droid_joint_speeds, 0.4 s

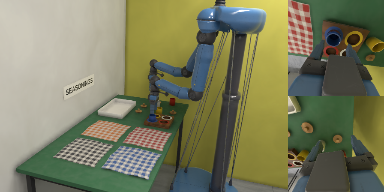R joints 16 20 81 0 -101 -16, 539 -346 939, 0 0 -100, 0 -100 0, 94. L joints -20 -1 102 0 -101 20, 407 96 905, 0 0 -100, 0 -100 0, 72. Torso joints 804. Base. Camera -33 1864 1614, 27 -91 -31, -95 -29 4

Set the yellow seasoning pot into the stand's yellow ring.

[0.00, 0.00, 0.01, 0.00, 0.00, 0.00, 0.00, -0.46, 0.21, -0.20, 0.00, 0.00, 0.46, 0.20, 0.000, 0.000, 0.000, 0.000]
